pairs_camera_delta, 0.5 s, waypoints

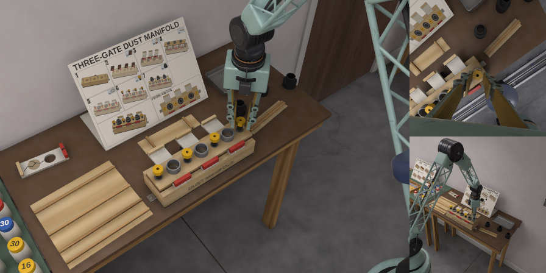R 112 -49 1321, -1 64 77, 99 12 -8, 34. Camera 1117, 1 -64 -77

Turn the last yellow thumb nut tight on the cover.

position x=-2 y=-11 z=+9 rotation rx=-0.3 ry=+0.0 rz=-0.1 grip=-1
